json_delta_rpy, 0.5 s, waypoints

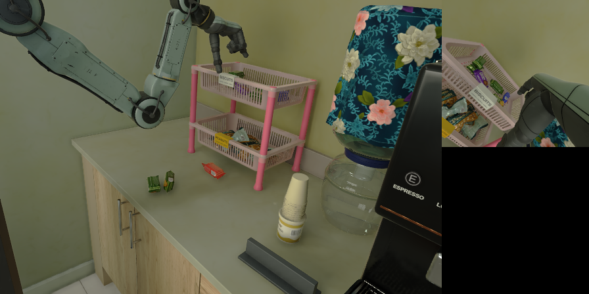R 658 -233 467, 26 -31 -91, 93 -15 32, 83, tips 20 -13 147, 20 125 148, 8 52 89, -13 48 80. Base. Camera -292 -818 632, 77 49 -40, 56 -82 8

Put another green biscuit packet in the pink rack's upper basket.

{"arm": {"position": {"x": -85.0, "y": 44.8, "z": -109.3}, "rotation": {"roll": 0.7, "pitch": 1.1, "yaw": 14.6}, "thumb": {"thumb_x": 0.2, "thumb_y": 0.5, "thumb_z": 0.2}, "index": {"index_x": 0.1, "index_y": 0.2, "index_z": 0.0}, "middle": {"middle_x": 0.0, "middle_y": 0.0, "middle_z": 0.1}, "ring": {"ring_x": 0.0, "ring_y": 0.0, "ring_z": -0.6}}}
